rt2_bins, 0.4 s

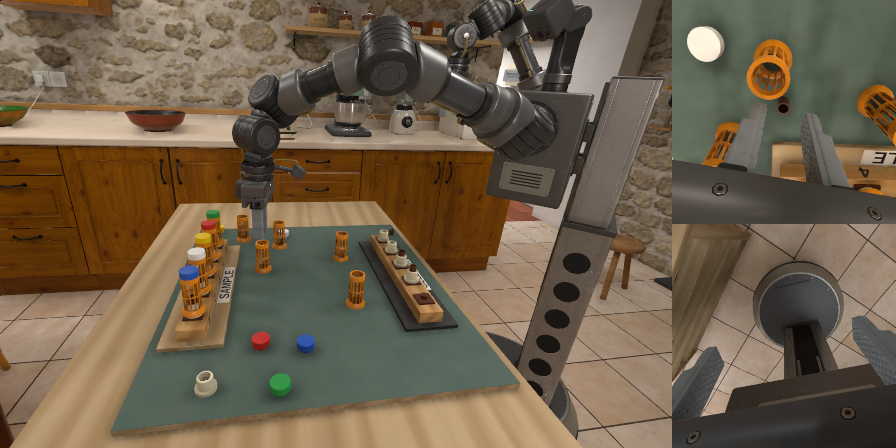R 317 15 1144, 0 0 -100, 0 -100 0, 110. L 483 670 905, -1 0 -100, -58 82 0, 31. Base. Camera -49 1160 1222, 52 -76 -38, -82 -58 5

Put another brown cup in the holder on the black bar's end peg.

0 128 128 128 128 128 128 0 128 128 123 128 128 128 184 128 128 128
